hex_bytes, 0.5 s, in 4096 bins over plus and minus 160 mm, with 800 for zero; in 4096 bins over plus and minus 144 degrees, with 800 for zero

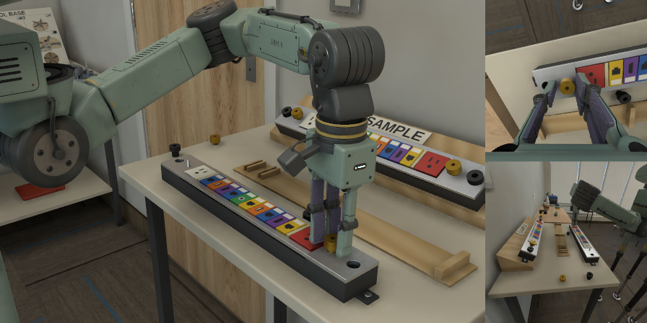R 118 373 591, 0 100 0, -43 0 90, 32. Base. Camera 438, -1 40 92, 100 2 0

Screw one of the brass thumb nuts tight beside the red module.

7F97FD801800800743E5F800800800
